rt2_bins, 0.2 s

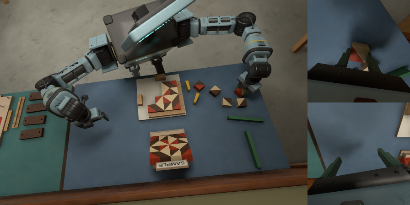R 457 -382 171, -1 0 -100, 0 100 0, 110. L 514 459 36, 0 0 -100, 96 27 0, 47. Base. Camera 784 -106 937, -39 5 -92, 32 94 -9

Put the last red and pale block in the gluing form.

0 128 128 128 128 128 128 0 128 128 132 128 128 128 168 128 128 128
